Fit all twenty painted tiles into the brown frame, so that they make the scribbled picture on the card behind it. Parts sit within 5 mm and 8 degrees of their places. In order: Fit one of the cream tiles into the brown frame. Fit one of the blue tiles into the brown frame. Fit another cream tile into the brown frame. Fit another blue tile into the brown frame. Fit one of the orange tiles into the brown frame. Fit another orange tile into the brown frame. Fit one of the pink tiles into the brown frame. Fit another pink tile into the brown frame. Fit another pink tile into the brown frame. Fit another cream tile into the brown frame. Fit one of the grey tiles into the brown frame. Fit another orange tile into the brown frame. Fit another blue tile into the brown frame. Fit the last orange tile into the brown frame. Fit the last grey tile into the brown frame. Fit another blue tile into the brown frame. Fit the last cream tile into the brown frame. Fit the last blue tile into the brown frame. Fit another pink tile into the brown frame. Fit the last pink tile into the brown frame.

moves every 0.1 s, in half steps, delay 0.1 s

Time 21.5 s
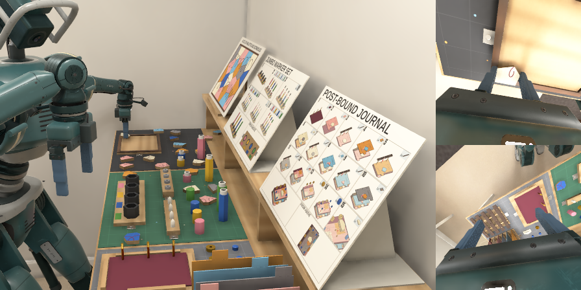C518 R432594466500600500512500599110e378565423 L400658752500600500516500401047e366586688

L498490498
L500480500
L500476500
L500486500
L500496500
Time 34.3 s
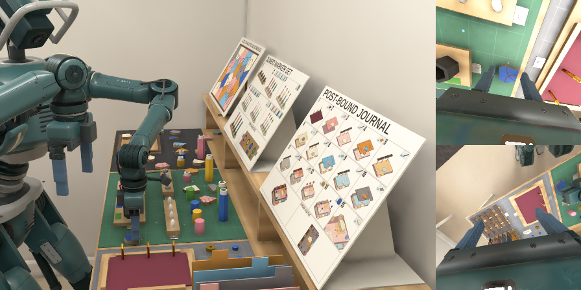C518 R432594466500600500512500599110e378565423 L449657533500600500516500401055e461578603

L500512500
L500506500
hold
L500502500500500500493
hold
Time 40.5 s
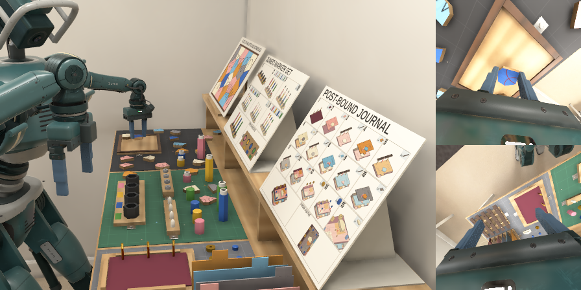C518 R432594466500600500512500599110e377565423 L417652732500600500418500443042e359581687

L477506556502510500500e523502507
L488504531
hold
L500500502500502500500
hold
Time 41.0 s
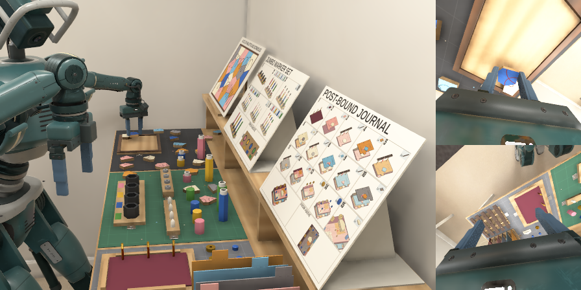C518 R432594466500600500512500599110e377565423 L411654744500600501414501450042e364582688

L500500500
hold
L500504498
L500506498500498500500
L500508500
L500510500
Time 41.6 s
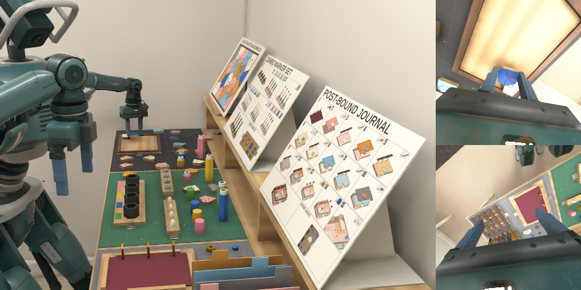C518 R432594466500600500512500599110e378565423 L411654744500600501414500450042e364582688

L500512500
L500510500
L500508500
L500508500
L500506500
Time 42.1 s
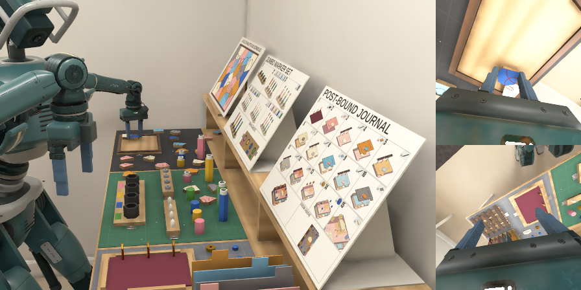C518 R432594466500600500512500599110e378565423 L411657744500600501414500450042e365583688

L500504500
hold
L500502500
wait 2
L500502500500500500510
L500502500500500500508
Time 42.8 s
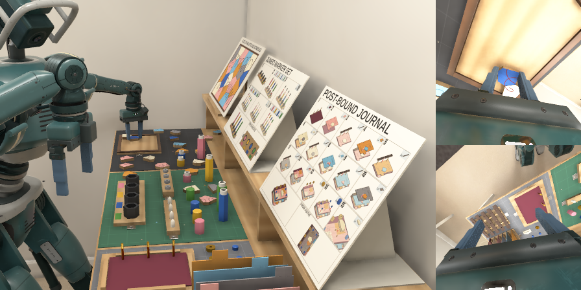C518 R432594466500600500512500599110e378565423 L411658744500600501414501450042e365583688

hold
hold
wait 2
L500490500
L500480498
L501482492
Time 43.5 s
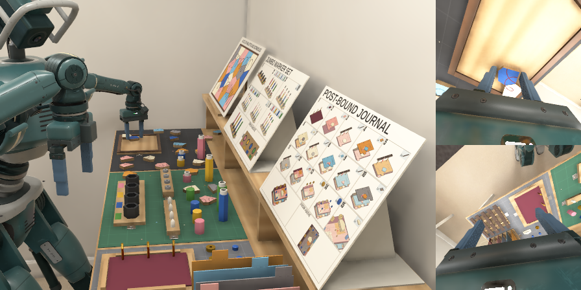C518 R432594467500600500512500599110e378565423 L411657744500600501414501450050e365583688

L502486482
L508486455e467502490
L513484427e454502484
L515486407e454496484
L517488397e460494485
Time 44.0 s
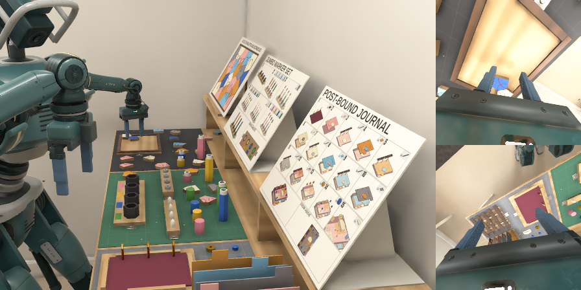C518 R432594467500600500512500599110e378565423 L413652732500600501414501450050e357582686

L516488401e465496486
L515490407e475496489
L510494435e483498492
L504498464
L502500484
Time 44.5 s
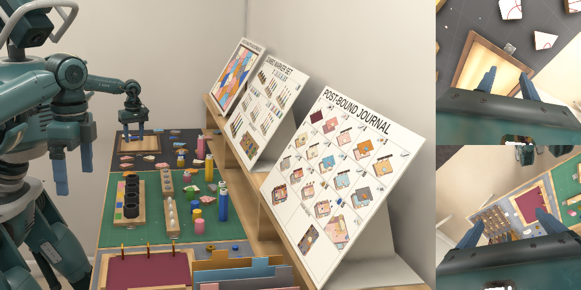C518 R432594466500600500512500599110e378565423 L417650709500600502414501450050e348580682

hold
hold
hold
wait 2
B499503501
B498508503
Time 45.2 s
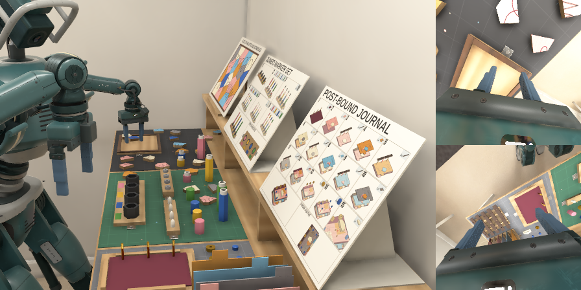C518 R432594466500600500512500599110e377565423 L417650708500600501414501450050e348580682

B497513505
B496518507
B495523509
B495527511
B494530512
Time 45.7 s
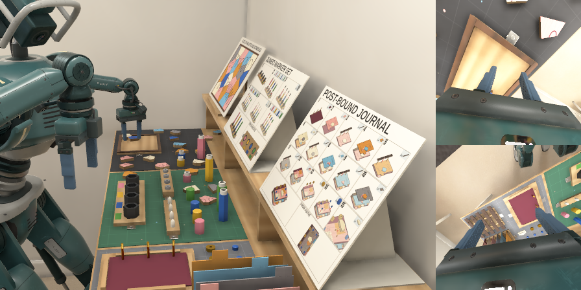C518 R433594476500600500510500600110e379565431 L413649717500600501415501448050e344580690

B493533512
B492534513
B492535514
B492535514
B493535513
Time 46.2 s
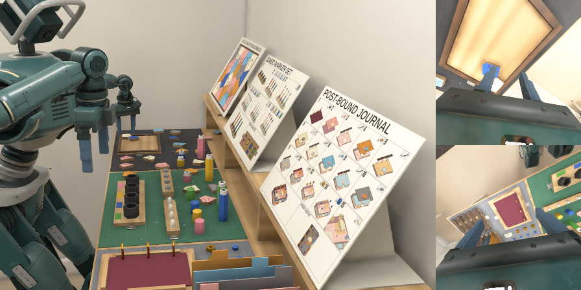C518 R435594498500600500505500600110e384565451 L403650738500600501417501444050e336580707

B493533512
B493530512
B494526511
B495522509
B496518507
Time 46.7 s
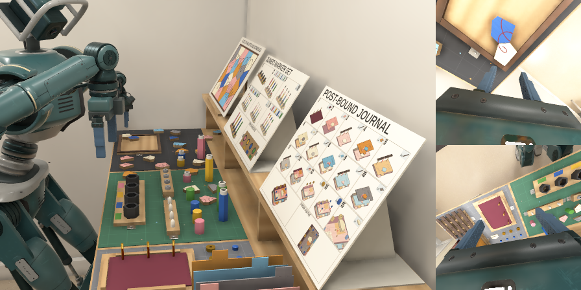C518 R436593520500600500500500600110e387565470 L392650758500600501420501440050e327580723

B498513505
B499508503
hold
hold
L500500496
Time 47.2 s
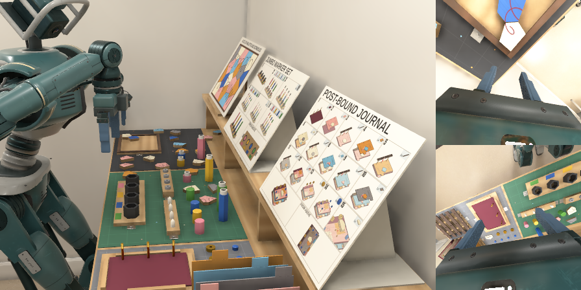C518 R436594527500600500498500600110e388565477 L388650765500600501421501438050e324580729

L508500487500498500500
L518502472500496500500
L535502446500494500500
L550502423500492500500e515506510
L555502412500490500500e526508515
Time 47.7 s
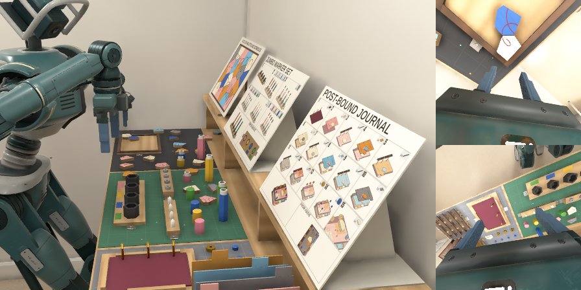C518 R436594527500600500498500600110e388565476 L393650758500600501423501436050e325580730

L555504410500490500500e536504521
L558504408498490500500
L558502408498488500500
L558504408498488500500e567496530
L555504410500490500500e579494530
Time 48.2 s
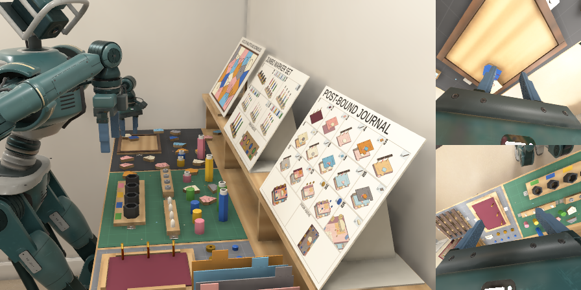C518 R436594527500600500498500600110e388565476 L409651733500600501430500429050e336580736

L557502412500490498500
L558502408498488498500
L558504408498488500500
L556504408498488500500
L555504410498488500500
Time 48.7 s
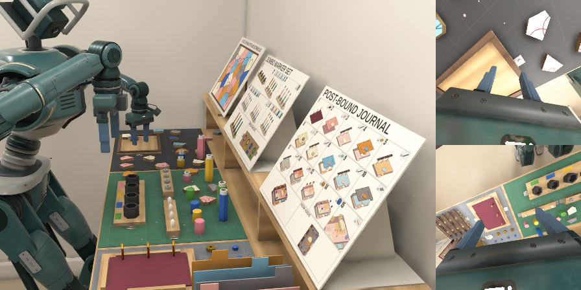C518 R436594527500600500498500600110e388565476 L425652708500600501437500422050e364575744

L552504418500490500500
L542502439500492498500
L525502461
L510500481498498500500
hold
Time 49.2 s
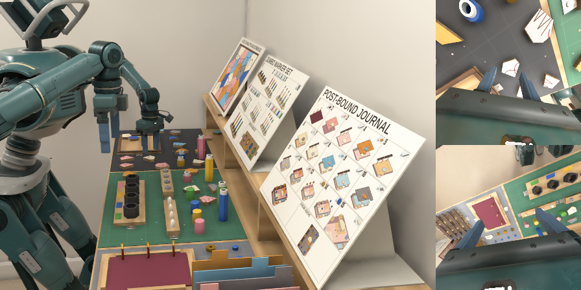C518 R436594527500600500498500600110e388565476 L437653688500600501444501417050e392570740

hold
hold
hold
L500500502
hold
hold
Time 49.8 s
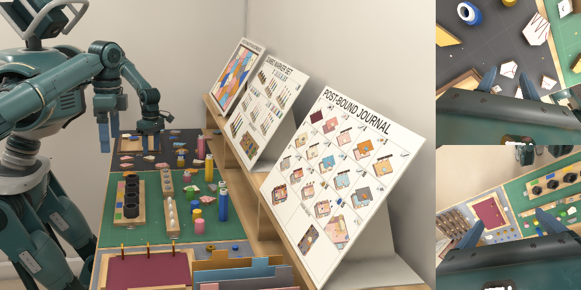C518 R436594527500600500498500600110e388565476 L438653688500600500444500417050e392570740

hold
L500514500
L498526498
L498528498500502500500
L500524498
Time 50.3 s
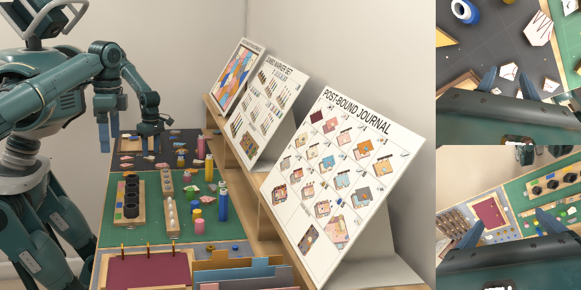C518 R436594527500600500498500600110e388565476 L438656688500600500444500417050e393570740

Re500500500 L500518500e500514500
L500510500e496514501
L500506502
hold
hold
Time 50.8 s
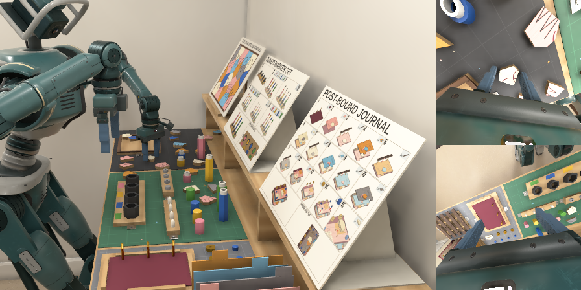C518 R436594527500600500498500600110e388565476 L438660688500600500444500417050e394573740

L500500498500500498493
hold
hold
L500500500500500502493
hold
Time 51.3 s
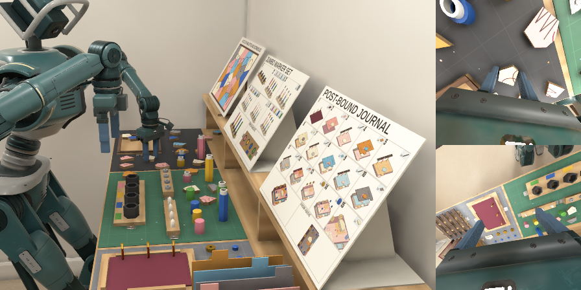C518 R436594527500600500498500600110e388565476 L438660688500600500444500417038e394573740

L500500500500500500493
hold
L500500500500500500493
L500500500500500500504
L500494500
L500486500
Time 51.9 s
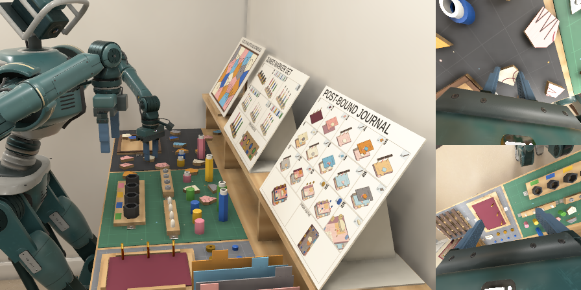C518 R436594527500600500498500600110e388565476 L438660688500600500444500417036e394573740

L500478500
L500476502
L500478500
L500480500
L500488500
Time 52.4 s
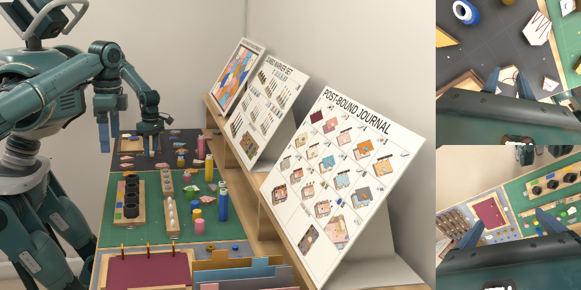C518 R436594527500600500498500600110e388565476 L438654688500600500444500417036e392572740

hold
hold
L494500513500502500500
L486500531500506500500
L475498559500512500500
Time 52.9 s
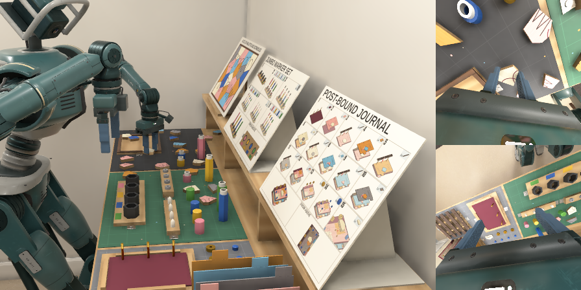C518 R436594527500600500498500600110e388565476 L437653690500600500442500418036e390572741

L463498584500516500500
L458498596500518500500
L458498600502520500500
L458496600502520502500
L456498597500520502500e407510489
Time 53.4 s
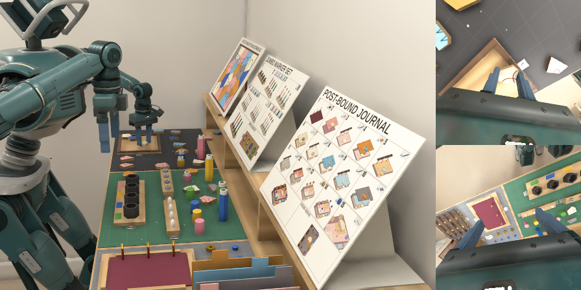C518 R436594527500600500498500600110e388565476 L426652714500600500430500429036e364574744

L456500595500520500500e417514484
L461502590502520500500e437510484
L472506563502514500500
L483508536500508500500
L494506515
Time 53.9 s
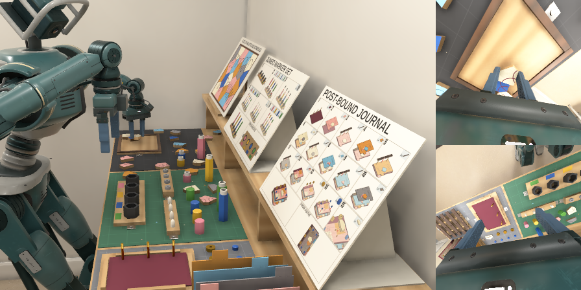C518 R436594527500600500498500600110e388565476 L416653736500600500420500440036e344576740

L500502504
L500500500502500500500
hold
hold
L500504498
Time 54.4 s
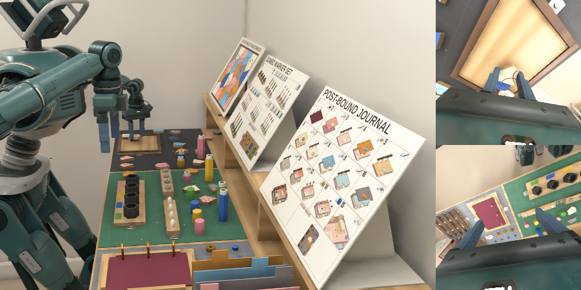C518 R436594527500600500498500600110e388565476 L415653737500600501419501441036e344576740

L500508498
L500510498
L500510500
L498510500
L500510500
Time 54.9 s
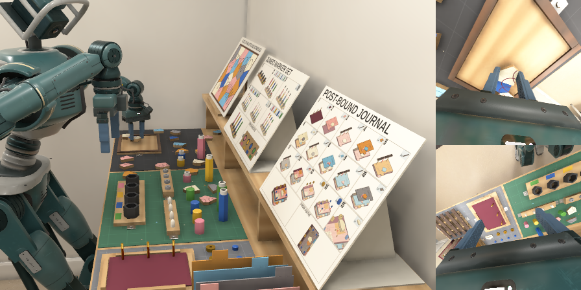C518 R436594527500600500498500600110e388565476 L415656737500600501419500441036e344576740

L500510500
L500508500
L500506500
L500504500
hold
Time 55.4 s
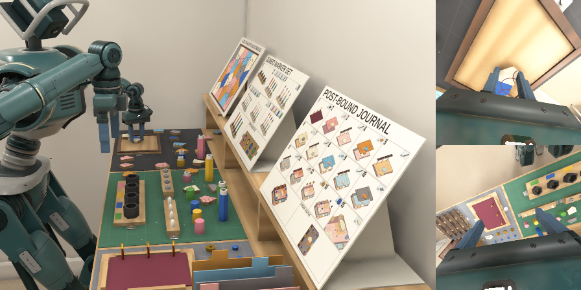C518 R436594527500600500498500600110e388565476 L415658737500600501419500441036e345575740

hold
L500502500500500500510
L500502500500500500508
hold
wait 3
L500490500
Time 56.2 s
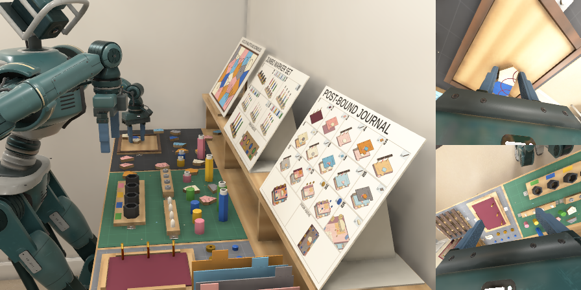C518 R436594527500600500498500600110e388565476 L415658737500600501419500441044e346575740

L500480498
L501472490
L504470482
L505472474
L503476472e498504500
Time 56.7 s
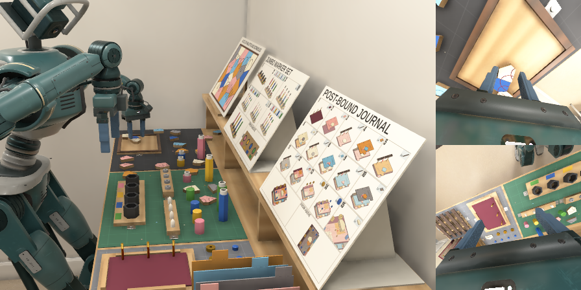C518 R436594527500600500498500600110e388565476 L415653735500600501419501441044e344575740

L502484480e500510498
Le500502500
hold
hold
B500501500
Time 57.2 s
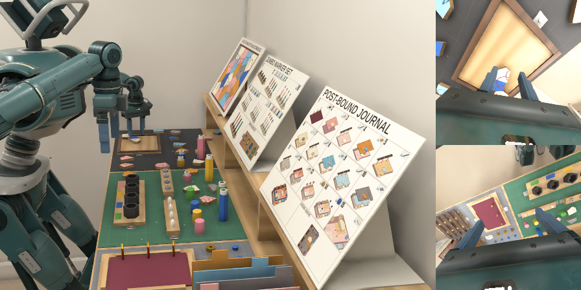C518 R436594527500600500498500600110e388565476 L416649731500600501419500441044e344576740

B499504500
B499509500
B498516501
B497522501
B496526501
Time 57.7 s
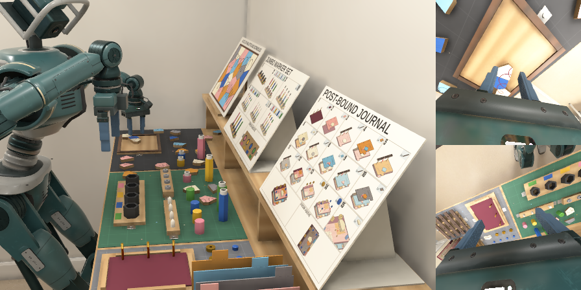C518 R436594531500600500498500600110e387565480 L415649734500600501419501441044e343576744

B496530501
B495532501
B495534501
B495534501
B496532501
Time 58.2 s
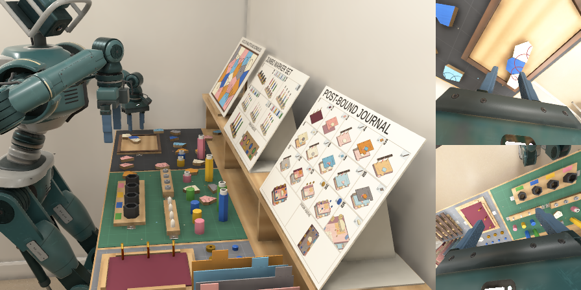C518 R433594548500600500498500600110e385565497 L412649751500600501419501441044e340576760

B496529501
B496525501
B497520500
B498514500
B499508500
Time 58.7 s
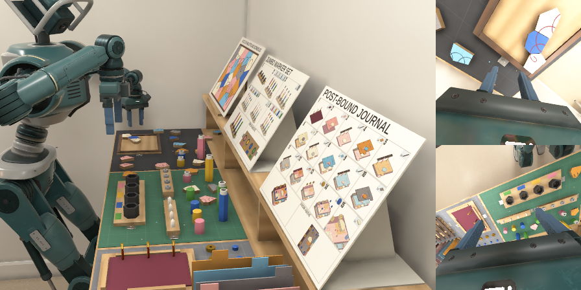C518 R430593564500600500498500600110e383565512 L409649767500600501420500441044e337576776

hold
hold
L510500501502506502460
L522500505506516503460
L533502508507526505460
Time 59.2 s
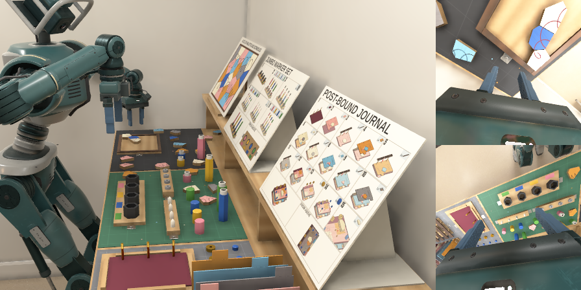C518 R430594565500600500498500600110e383565514 L409649769499600501419500442040e338576778

L541504509509532505500
L547504510511534505500
L549502510513534506500
L551502510514536504500
L549504512514536502500
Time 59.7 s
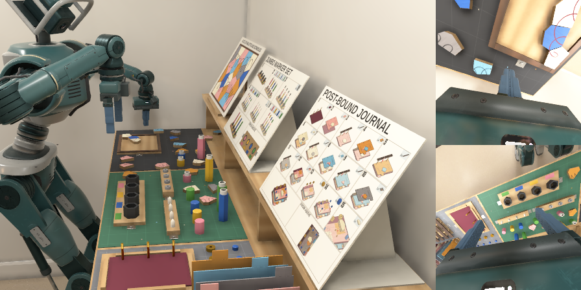C518 R430594565500600500498500600110e383565514 L421650772496599512405500468000e353574781

L551504512514534502500
L551502510512534501500
L551502510512536499500
L551504510514536498500
L551504510514534498500
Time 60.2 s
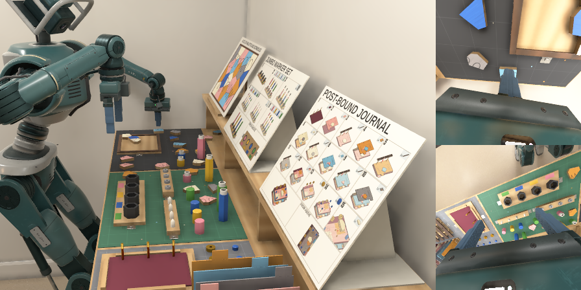C518 R430594565500600500498500600110e383565514 L435651775501597525400500502000e367573782

L553502511512534497500
L553502509512534497500
L551504508513536496500
L553504509513536494500e527496495
L553502509513534494500e523494497
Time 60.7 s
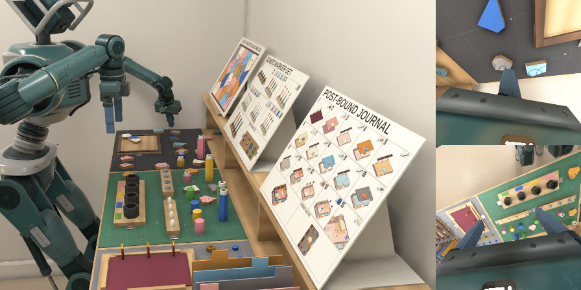C518 R430594565500600500498500600110e383565514 L450652778513593535407500536000e376573780

L556500507511534493500e521498494
L554502507511536493500e517500496
L554502507509536491500
L554502507509534489500
L554502505509534489500
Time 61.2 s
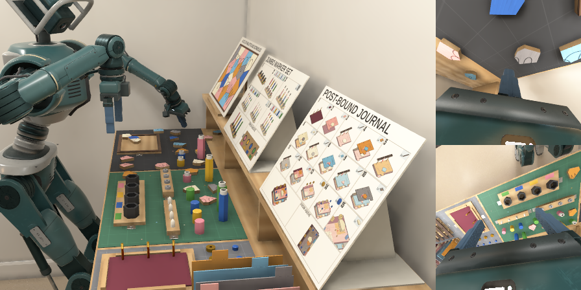C518 R430594565500600500498500600110e382564514 L465652780532587537424500565000e383573779

L554502505509536491500
L554502505507536489500
L554504505505536489500
L554502505505534489500
L554502503506534487500
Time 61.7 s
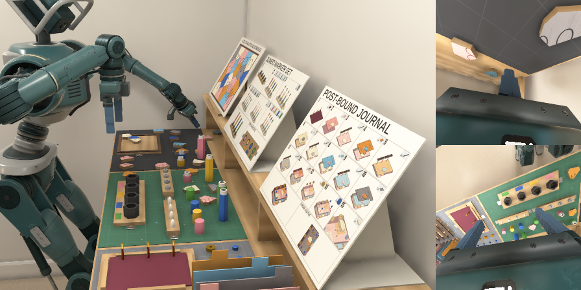C518 R430594565500600500498500600110e382564514 L480653782552580530450500587000e387574778

L552502500506536487500
L548502502503534488500
L540502501501526490500e528496489
L528500501501518492500
L516496500500510496500
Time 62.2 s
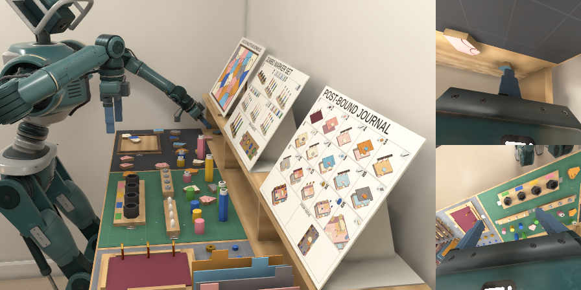C518 R430594565500600500498500600110e382565514 L494654782567573515479500598000e393575775

L504498500
hold
hold
L508508499
L516514500500500498500
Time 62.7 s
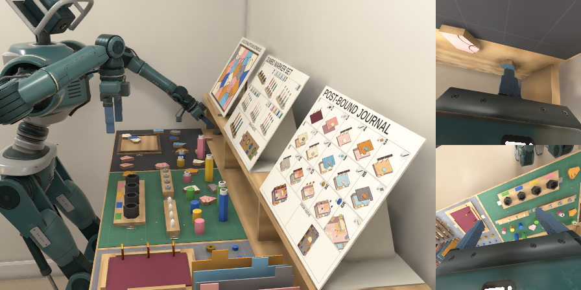C518 R430594565500600500498500600110e383565514 L496653782569571512483500599000e394574775

L520514500
L518512502
L512508501e511512493
L510506501e504516497
hold
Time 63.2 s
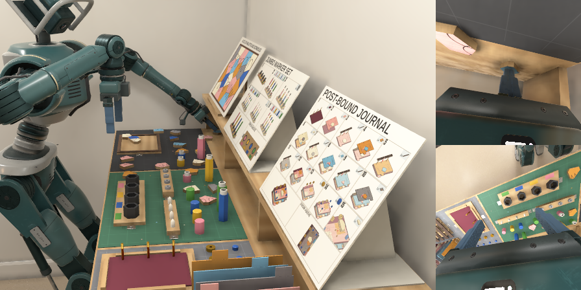C518 R430594565500600500498500600110e383564514 L500657782570571512483500599000e399577772

L502504500
hold
L498504500
L496504498
L494504497
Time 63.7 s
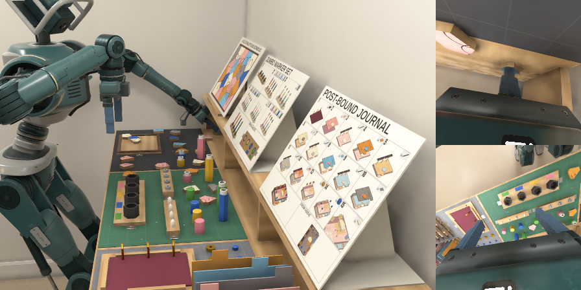C518 R430594565500600500498500600110e383565514 L501657783570570512483500599000e400578772

L492504497
L492504497
L494504497
L494504497
L494504497
